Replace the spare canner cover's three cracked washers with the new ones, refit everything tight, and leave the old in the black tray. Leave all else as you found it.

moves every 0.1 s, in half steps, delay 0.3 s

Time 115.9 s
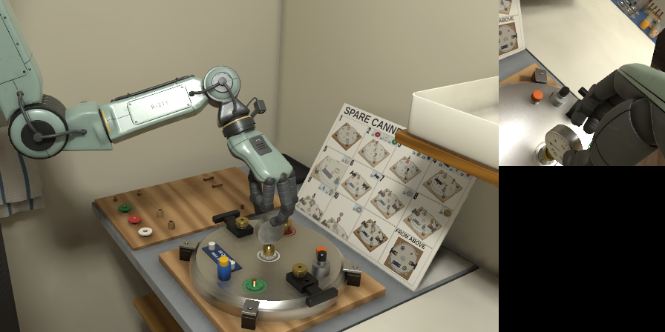C523 R513629496500600500569500428033t520530649i531582650m508582650r487548580e408585493

R499520502499524502500
R498512499502512501500
R498506499
R500502500500500500500
hold
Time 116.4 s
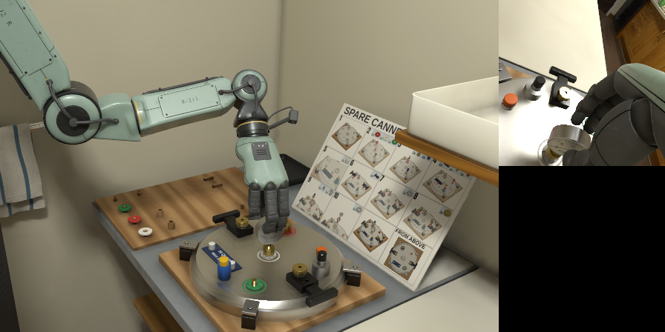C523 R513634496500600499522499402033t520530649i531582650m508582650r487548580e420580498

Rt500501500i500499500
Rt500504500i500496500m500496500
Rt500505500i500495500m500495500
R500498500500498500500t500505500i500495500m500495500
Rt499505500i500495500m500495500
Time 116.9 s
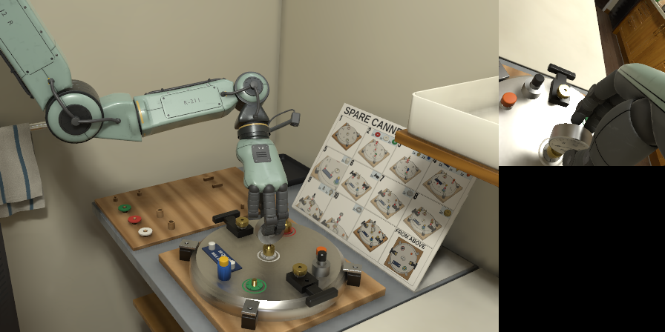C523 R513635496500600500520500402033t520530649i531582650m508582650r487548580e421580498

R500500500500498500500t499504500i500495500m500495500
Rt500504500i500494500m500500499
R497500501500496500500t500500499i500494500
R497500501500492500500t500504499i499498499m500497499
R500502500500484500500t501510498i499496498m500493499r500500497
